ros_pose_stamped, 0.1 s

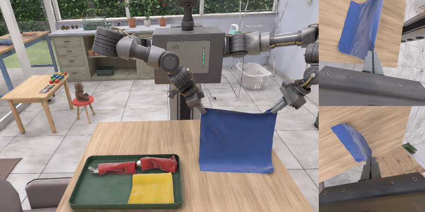R 388 56 254, -21 50 -84, -97 0 24, 2. L 389 361 254, -21 -50 -84, -97 0 24, 2. Base. Camera 1267 -65 756, -88 -7 -48, -6 100 -4
right_pose: {position: {x: 0.3885, y: 0.0559, z: 0.2543}, orientation: {x: -0.656, y: 0.700, z: 0.263, w: 0.099}}
right_gripper: {position: 0.0018}
left_pose: {position: {x: 0.3886, y: 0.3606, z: 0.2540}, orientation: {x: 0.699, y: -0.656, z: 0.099, w: 0.267}}
left_gripper: {position: 0.0020}
base: {forward: 0.0000, left: 0.0000, turn_left: 0.000}

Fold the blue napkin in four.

right_pose: {position: {x: 0.3732, y: 0.0560, z: 0.2386}, orientation: {x: -0.652, y: 0.702, z: 0.272, w: 0.092}}
right_gripper: {position: 0.0029}
left_pose: {position: {x: 0.3733, y: 0.3609, z: 0.2386}, orientation: {x: 0.701, y: -0.653, z: 0.091, w: 0.271}}
left_gripper: {position: 0.0029}
base: {forward: 0.0002, left: 0.0000, turn_left: 0.000}
